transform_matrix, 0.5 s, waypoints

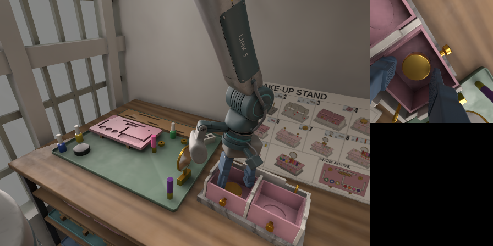R 529 -237 73, -5 7 -100, -61 79 8, 59. Base. Camera 117 -345 483, 75 44 -49, 52 -85 4
matrix: -0.792 -0.609 -0.045 0.529 -0.610 0.789 0.070 -0.237 -0.007 0.083 -0.997 0.073; gripper: 0.059
base: 0.000 0.000 0.000

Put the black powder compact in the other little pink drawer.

matrix: -0.788 -0.614 -0.044 0.488 -0.616 0.785 0.069 -0.171 -0.008 0.081 -0.997 0.148; gripper: 0.064
